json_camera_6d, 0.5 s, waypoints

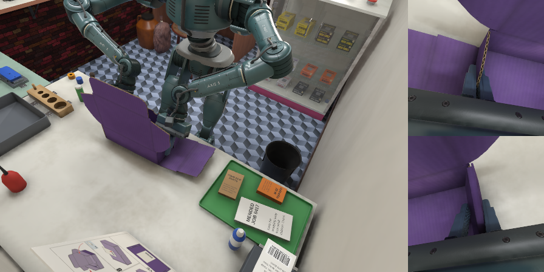R -320 -47 894, -30 91 29, -88 -38 27, 24. L -132 52 843, -31 89 33, -88 -40 26, 3. Base. Camera 1495, 8 -66 -74
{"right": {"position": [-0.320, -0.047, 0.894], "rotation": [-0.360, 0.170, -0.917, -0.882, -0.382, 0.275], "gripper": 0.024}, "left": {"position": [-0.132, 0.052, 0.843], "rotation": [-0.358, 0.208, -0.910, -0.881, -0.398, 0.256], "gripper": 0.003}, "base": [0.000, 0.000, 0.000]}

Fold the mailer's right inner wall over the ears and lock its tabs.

{"right": {"position": [-0.323, -0.045, 0.897], "rotation": [-0.357, 0.185, -0.916, -0.907, -0.302, 0.293], "gripper": 0.012}, "left": {"position": [-0.133, 0.054, 0.847], "rotation": [-0.358, 0.214, -0.909, -0.880, -0.403, 0.252], "gripper": 0.004}, "base": [0.000, 0.000, -0.001]}
